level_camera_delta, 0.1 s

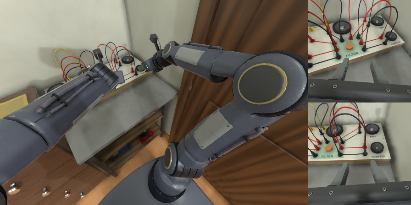R -49 369 545, -55 62 57, 72 0 70, 50. L -193 367 436, -22 64 74, 96 0 28, 50. Base. Camera 547, 0 77 63, 100 0 0

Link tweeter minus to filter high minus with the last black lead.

done
